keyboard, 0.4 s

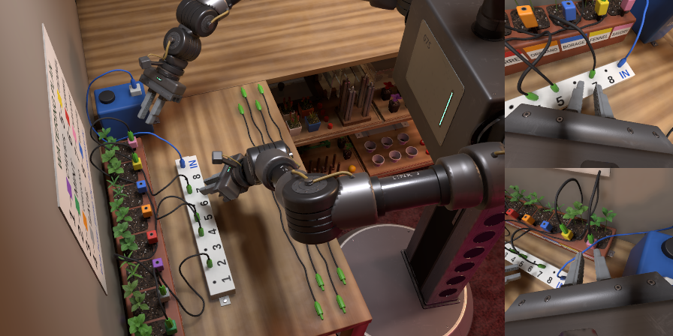R -286 1026 958, -49 69 -54, -77 -5 63, 19. L -127 1110 795, -71 68 21, 31 3 95, 19. Camera 1196, -1 79 61, 100 1 0

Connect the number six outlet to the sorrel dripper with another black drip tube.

R> d46 r9 w27 i13 q7 l3 L> d49 r30 s38 k10 e7 l10
